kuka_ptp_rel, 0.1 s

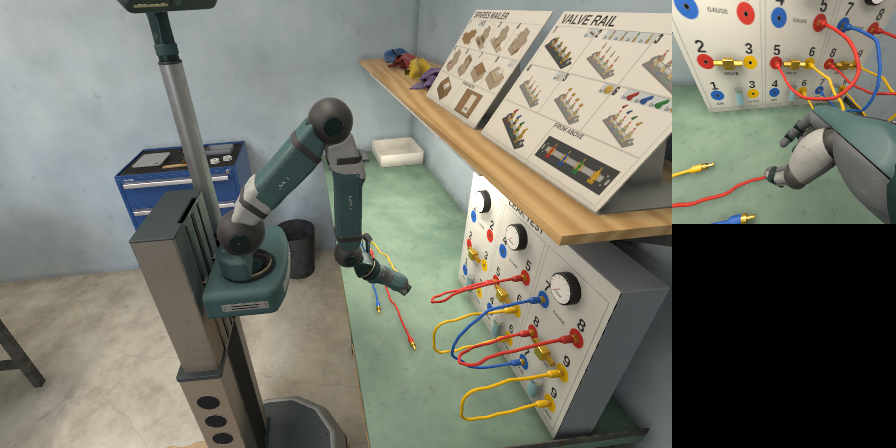R joints -5 38 145 -44 51, 466 70 156, 21 49 -85, 83 -55 -11, 22, tips 15 21 124, 15 73 125, 6 43 74. Torso joints 780. Base. Camera 264 -769 909, 3 86 -52, 100 -7 -6

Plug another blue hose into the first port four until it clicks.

PTP_REL {A1 -2.64, A2 3.44, A3 -0.12, A4 -3.17, A5 -4.71}
GRIP(22.2)
